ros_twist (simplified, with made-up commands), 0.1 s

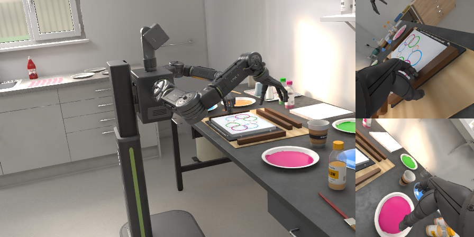R 442 -470 252, 0 0 -100, 100 0 0, 81, tips 13 -10 103, 18 89 104, 3 90 105, -11 90 102, -24 88 86. L 502 146 53, 1 0 -100, -1 100 0, 34, tips 13 -16 105, 20 -63 105, 6 -63 105, -9 -33 56, -18 -33 50. Base. Camera -274 -1739 645, 23 93 -29, 96 -27 -9

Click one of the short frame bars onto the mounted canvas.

right_twist: {linear: {x: 0.000, y: 0.000, z: 0.000}, angular: {x: 0.00, y: 0.00, z: 0.00}}
right_gripper: {position: 0.081}
right_thumb: {thumb_x: 0.000, thumb_y: 0.000, thumb_z: 0.000}
right_index: {index_x: 0.000, index_y: 0.000, index_z: 0.000}
right_middle: {middle_x: 0.000, middle_y: 0.000, middle_z: 0.000}
right_ring: {ring_x: 0.000, ring_y: 0.000, ring_z: 0.000}
right_little: {little_x: 0.000, little_y: 0.000, little_z: 0.000}
left_twist: {linear: {x: -0.004, y: -0.007, z: -0.030}, angular: {x: 0.00, y: 0.00, z: 0.00}}
left_gripper: {position: 0.035}
left_thumb: {thumb_x: 0.000, thumb_y: 0.000, thumb_z: 0.000}
left_index: {index_x: 0.000, index_y: 0.000, index_z: 0.000}
left_middle: {middle_x: 0.000, middle_y: 0.000, middle_z: 0.000}
left_ring: {ring_x: 0.000, ring_y: 0.000, ring_z: 0.000}
left_little: {little_x: 0.000, little_y: 0.000, little_z: 0.000}
cmd_vel: {linear: {x: 0.000, y: 0.000}, angular: {z: 0.00}}
